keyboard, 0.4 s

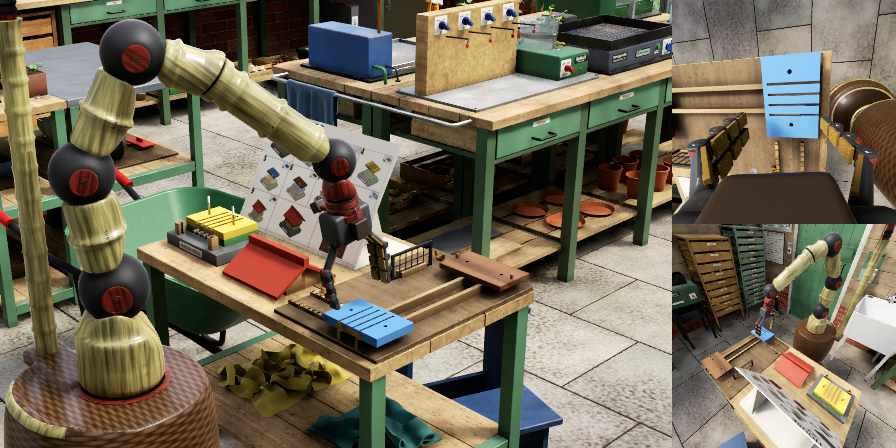R 39 858 1822, 16 98 7, -73 17 -66, 113. Base. Camera 952, 0 37 93, 100 1 0

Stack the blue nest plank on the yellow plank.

> d13 f20 s19 k2 j8
